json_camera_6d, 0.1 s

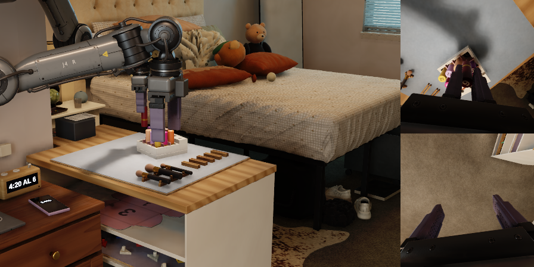R -74 -8 1316, 0 96 27, 28 -25 93, 94. L -211 -91 2168, 0 97 26, 14 -26 96, 22. Base. Camera 1460, 0 -96 -27
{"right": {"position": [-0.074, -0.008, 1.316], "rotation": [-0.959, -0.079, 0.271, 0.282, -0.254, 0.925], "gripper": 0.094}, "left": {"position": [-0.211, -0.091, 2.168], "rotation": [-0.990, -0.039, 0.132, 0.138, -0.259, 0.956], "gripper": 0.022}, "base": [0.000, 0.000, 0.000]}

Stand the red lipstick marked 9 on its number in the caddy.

{"right": {"position": [-0.074, -0.008, 1.316], "rotation": [-0.959, -0.079, 0.271, 0.282, -0.254, 0.925], "gripper": 0.094}, "left": {"position": [-0.212, -0.078, 2.172], "rotation": [-0.990, -0.039, 0.133, 0.138, -0.259, 0.956], "gripper": 0.014}, "base": [0.000, 0.000, 0.000]}
